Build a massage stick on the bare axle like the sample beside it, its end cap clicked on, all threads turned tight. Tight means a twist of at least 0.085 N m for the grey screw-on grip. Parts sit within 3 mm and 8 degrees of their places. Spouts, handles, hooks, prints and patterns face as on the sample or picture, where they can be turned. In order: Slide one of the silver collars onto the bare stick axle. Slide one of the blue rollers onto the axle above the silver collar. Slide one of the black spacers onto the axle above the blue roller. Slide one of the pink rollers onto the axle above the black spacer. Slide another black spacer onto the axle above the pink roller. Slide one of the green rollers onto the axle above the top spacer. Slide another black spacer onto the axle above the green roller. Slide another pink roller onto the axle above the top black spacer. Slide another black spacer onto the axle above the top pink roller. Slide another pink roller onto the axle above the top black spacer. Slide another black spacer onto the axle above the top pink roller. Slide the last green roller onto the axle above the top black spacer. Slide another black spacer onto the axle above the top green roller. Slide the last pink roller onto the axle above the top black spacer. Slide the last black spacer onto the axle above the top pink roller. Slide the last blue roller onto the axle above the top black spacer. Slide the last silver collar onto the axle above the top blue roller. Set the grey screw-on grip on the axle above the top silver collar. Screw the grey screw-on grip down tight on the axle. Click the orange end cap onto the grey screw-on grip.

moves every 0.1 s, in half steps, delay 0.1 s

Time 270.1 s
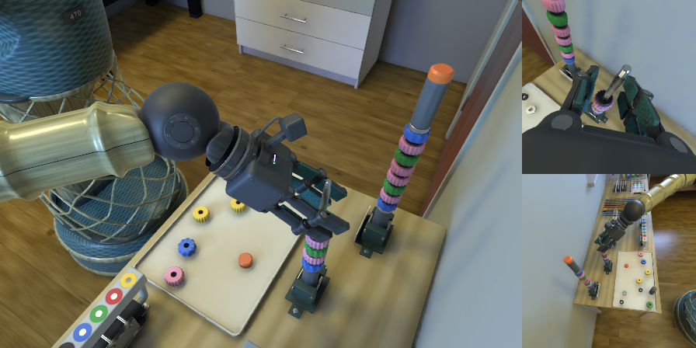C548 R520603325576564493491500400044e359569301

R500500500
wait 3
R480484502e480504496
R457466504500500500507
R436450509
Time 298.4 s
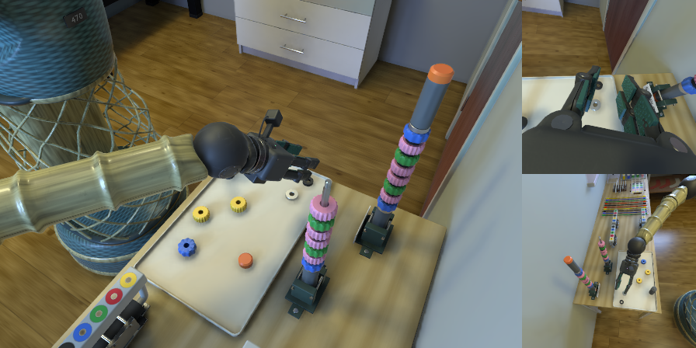C548 R518640383556564552568500427039e378590308

R529548541500480500500
R518532526500488500500
R508514514
hold
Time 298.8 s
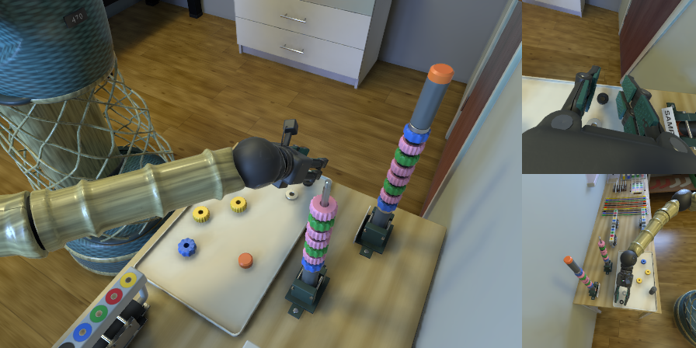C548 R524649391548564560577501437039e386596312

hold
hold
R501518502
R503538503
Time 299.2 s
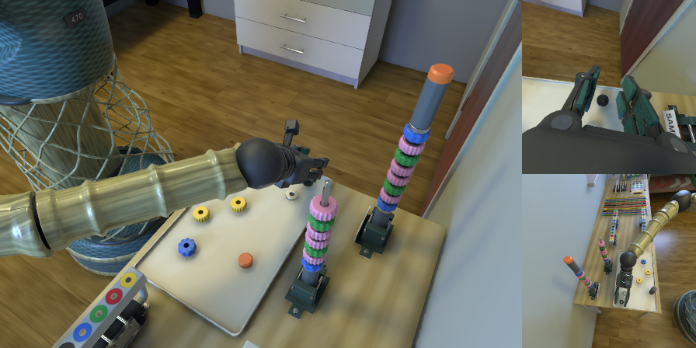C548 R524651391548564560577500437039e386597313

R503542503
R501530502
R500514500
R500504500
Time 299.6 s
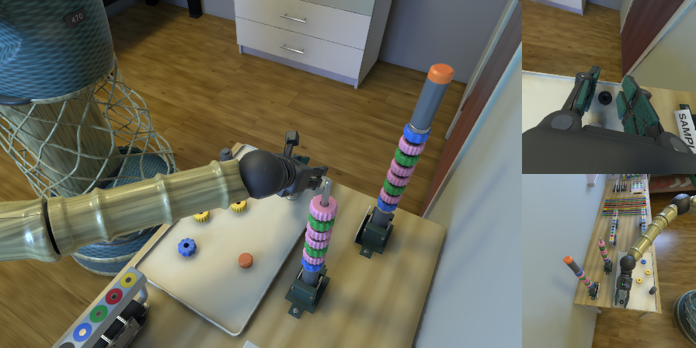C548 R525657391548564560577501437039e386600314

hold
R500500500498500501478
hold
hold
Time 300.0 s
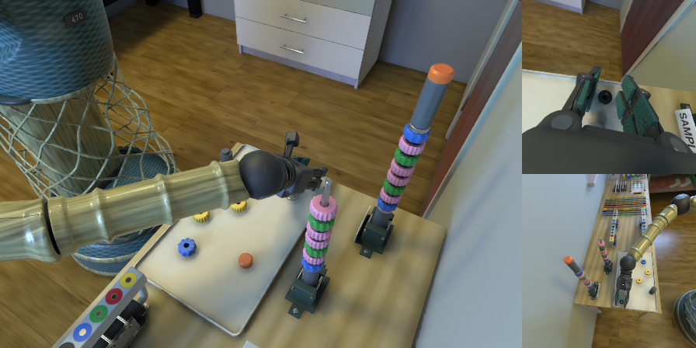C548 R525658391548565559577500437024e387600314

R499500502
R498496501
R499476496500500500491
R499452490500502500500
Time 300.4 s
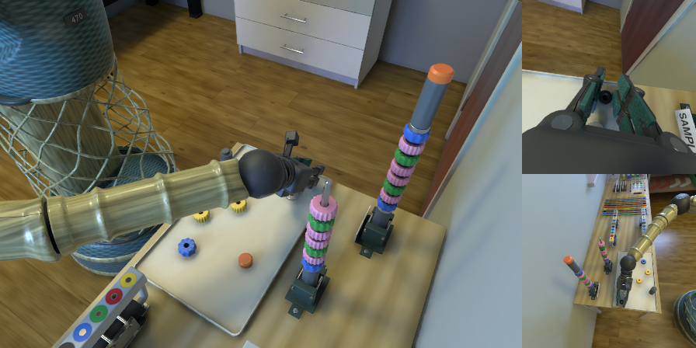C548 R524656391548565559577500437024e386599313

R494430473500510500500
R489418455500520500500
R485414442500526500500
R484416440500526500500e452444473
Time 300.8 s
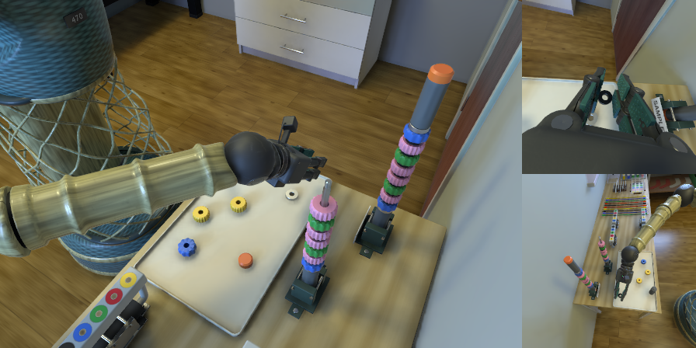C548 R522639382556565552568500427024e379587308

R485418436500528500500e449450476
R484420434500530500500
R484420434500530500500
R484422434500530500500
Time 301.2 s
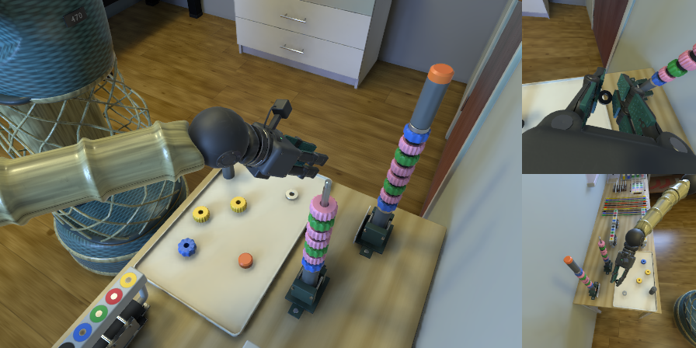C548 R519621367566565538550500413024e368575303

R486422433500530500500
R484420434500532500500
R482422432500532500500e460462491
R484422434500530500500e462470493
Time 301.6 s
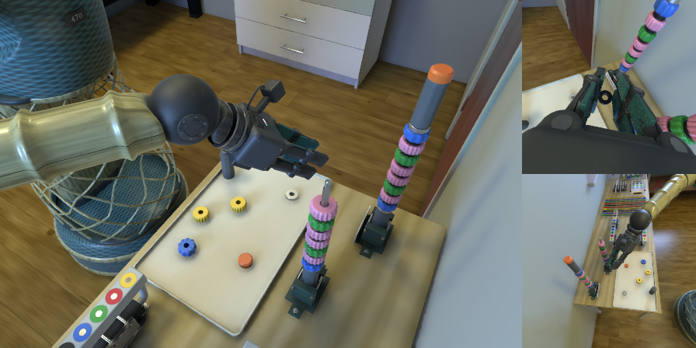C548 R515604352574564522528500404024e359566301

R484422432500530500500e472470496
R486420433500530500500e474464497
R486422433498530501500e479470498
R493424433498528501500
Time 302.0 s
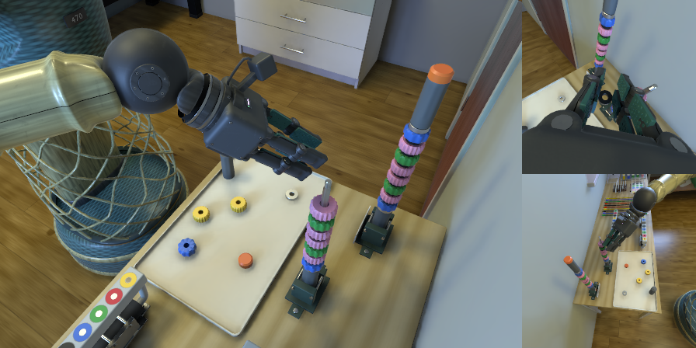C548 R512587337576564505506500400024e353559300

R513436440500524500500
R531454449500520500500
R539476470498512501500
R536494487
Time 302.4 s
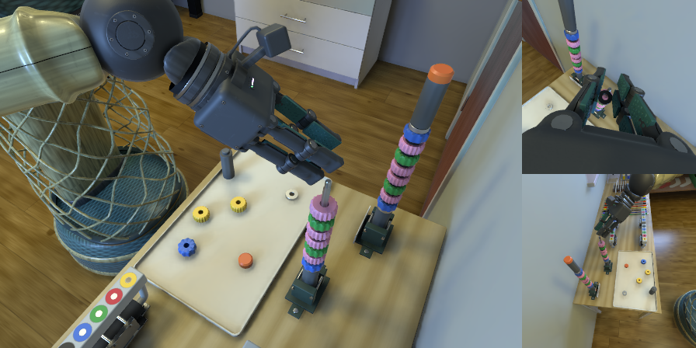C548 R517576326576565494492500400024e357554301

R522500498
hold
hold
hold
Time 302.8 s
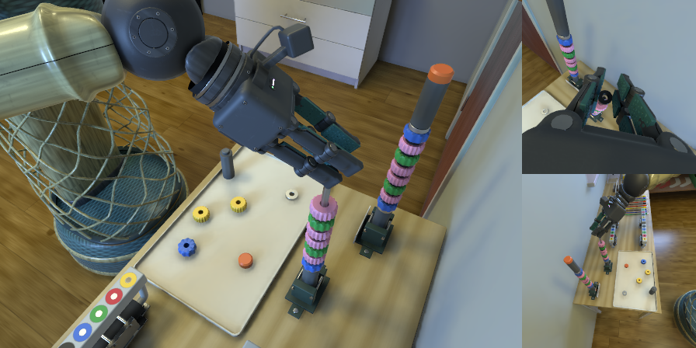C548 R519576325576564493491500400024e359554301

hold
hold
R501500502
R501500502500502500500
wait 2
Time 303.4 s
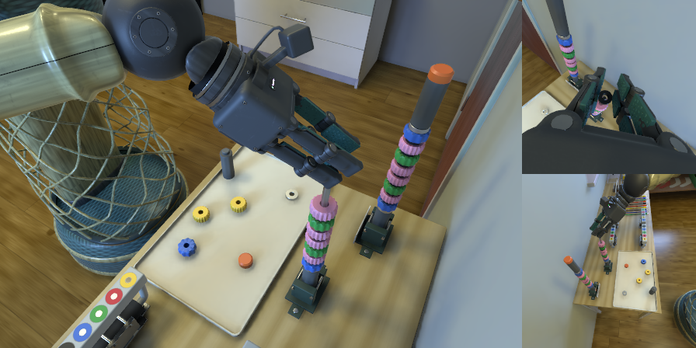C548 R520577325576564493491500400024e360554301

hold
R502510501
R504524501
R502540499
R500550500
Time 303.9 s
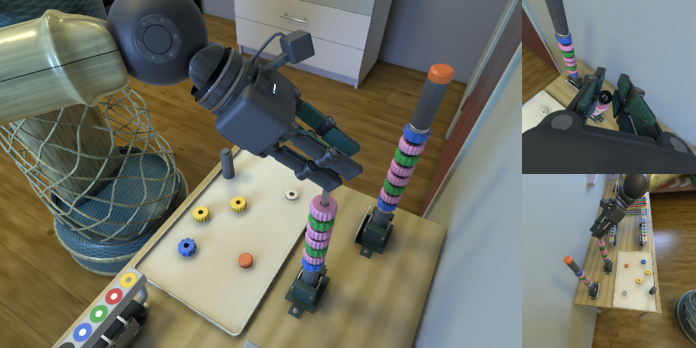C548 R520580325576564493491500400024e360555301

R500548500
R501540502500500500520e499522498
R501524502
hold
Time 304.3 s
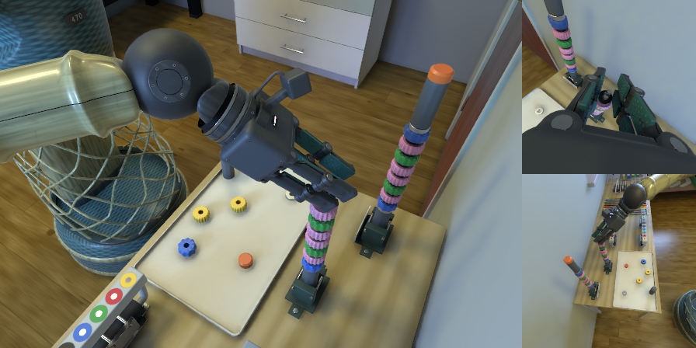C548 R520590325576565493491500400029e360559301

hold
hold
hold
hold
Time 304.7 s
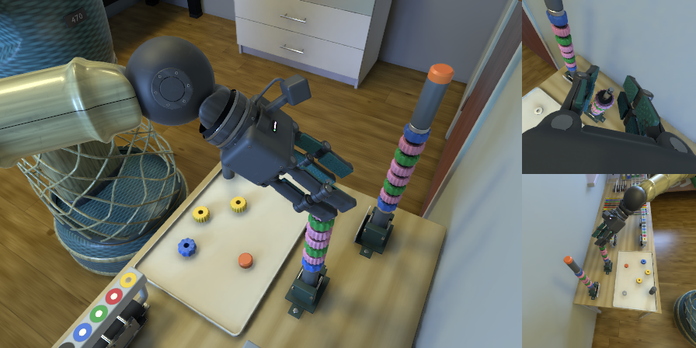C548 R520590325576565493491500400044e360559301

R476498503
R450500507500500500507
R428514511
R420536518
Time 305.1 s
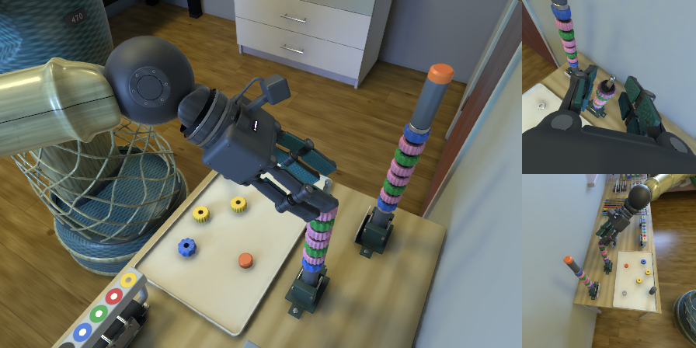C548 R510591326576564492490500400051e351560299

R421558524500502500500
R428570526e438534494
R433578528e444538496
R435582528501502502500
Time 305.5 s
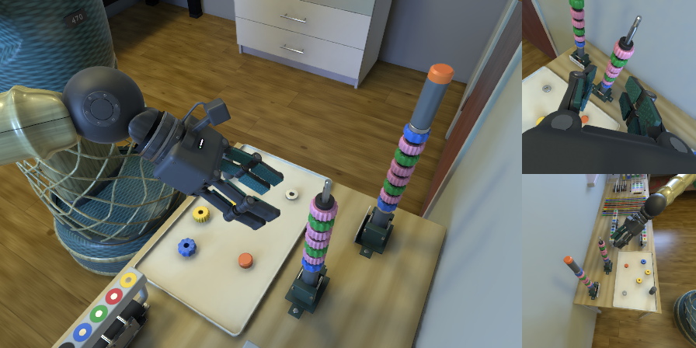C548 R494606332576564492489500401051e336566298

R437580527
R437580527500502500500
R437580527500504500500
R435580528
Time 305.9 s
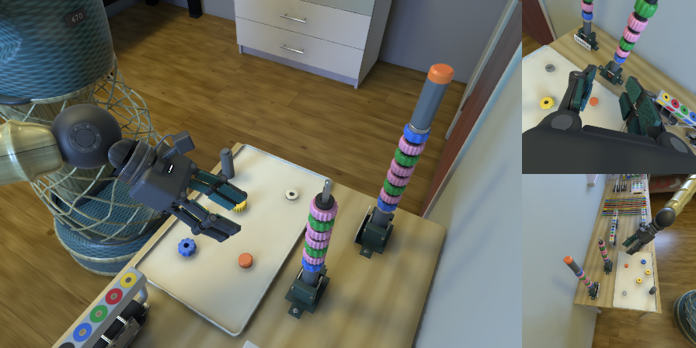C548 R480624337576564489487500401051e326572298

R437580527501502502500
R437578527500502500500e458532506
R439576527500502500500e458532506
R444570523e464526507
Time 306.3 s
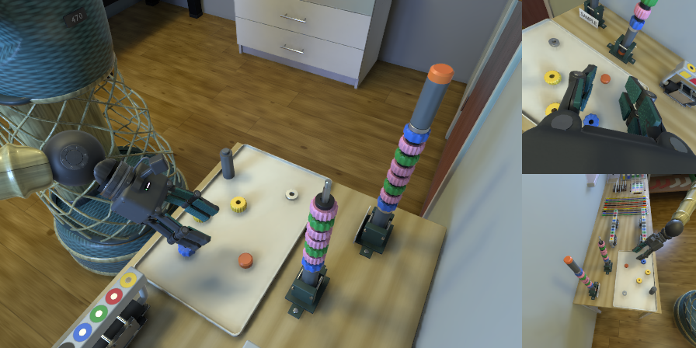C548 R466641343576564488485500401051e316579299

R458552519
R472536512501502502500
R487518506
hold
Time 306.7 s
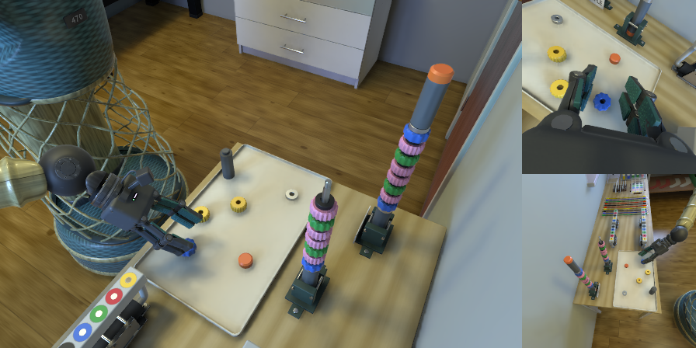C548 R459650346575564488484500401051e313581300

hold
hold
hold
R502518499
R502536499
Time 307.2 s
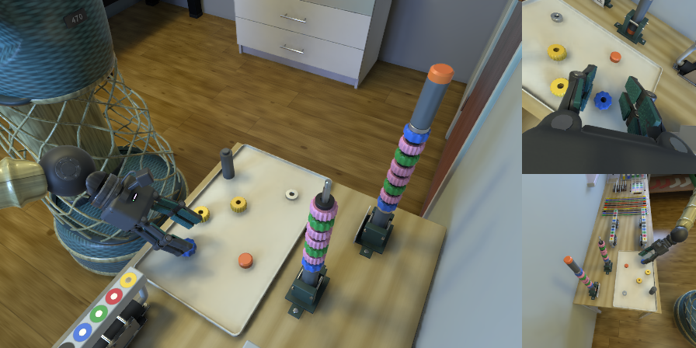C548 R459651346575565488484500401051e313582300

R502536501
R501526502
R499516502
hold
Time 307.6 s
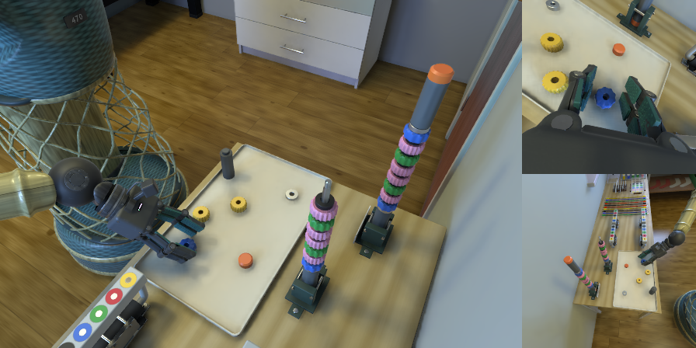C548 R460657346575565488484500401051e315584300

hold
R500498500500500500478
hold
hold
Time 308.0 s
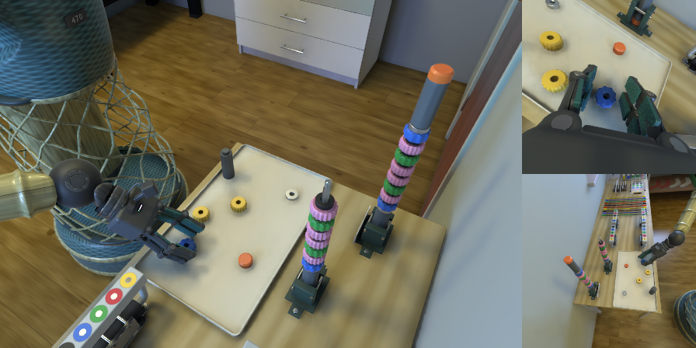C548 R460657346575565488484500401036e314584300

hold
hold
R501500502
R502496501500500500492
R504474499
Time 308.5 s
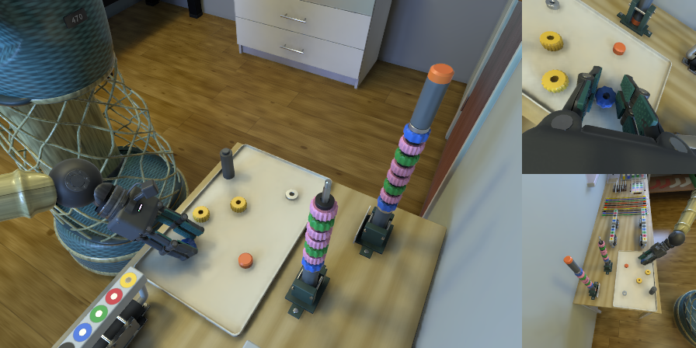C548 R460657346575565488484500401035e315584300

R511446497
R527422492500498500500
R542408485e515472495
R551404481500498500500e524474495
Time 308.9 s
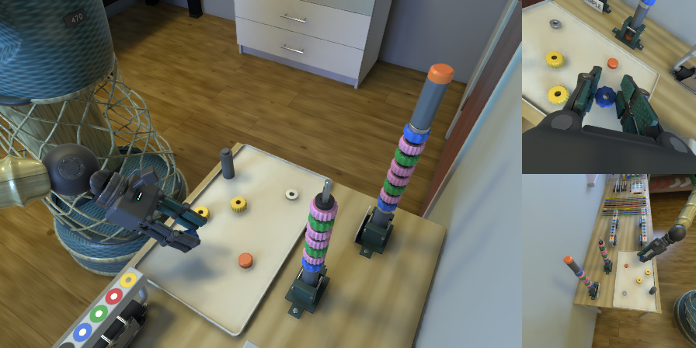C548 R465642344576565488485500401035e316578299

R554404479
R558404478499498498500
R560406476
R560408476500498500500
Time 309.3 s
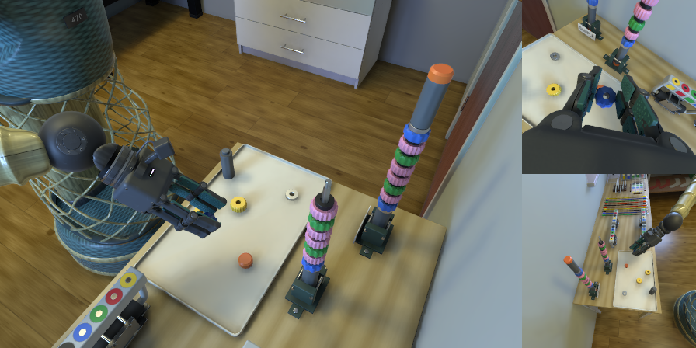C548 R478621339576564490486500401035e324571298

R558408476500498500500e541468498
R558408478e548472500
R560406478499498498500e551470502
R560408478e549466502
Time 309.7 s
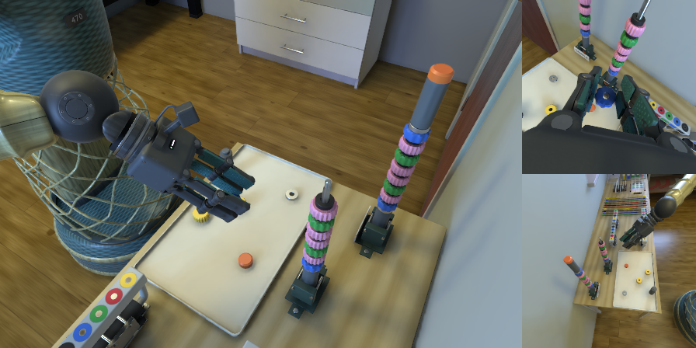C548 R491601333576564491488500401035e334564298

R560408478498498499500e551466503
R562410477498498501500e554466505
R566416478500498500500e561470507
R578434481
